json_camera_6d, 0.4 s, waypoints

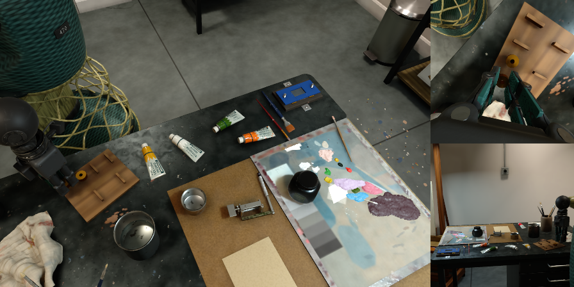R -364 89 760, 0 56 83, 83 46 -30, 22. Base. Camera 1430, 1 -56 -83
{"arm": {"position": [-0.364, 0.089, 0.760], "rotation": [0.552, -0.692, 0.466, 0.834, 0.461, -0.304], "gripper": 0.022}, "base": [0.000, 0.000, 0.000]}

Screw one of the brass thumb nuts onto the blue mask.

{"arm": {"position": [-0.311, 0.046, 0.746], "rotation": [0.341, -0.779, 0.526, 0.940, 0.287, -0.185], "gripper": 0.013}, "base": [0.000, 0.000, 0.000]}
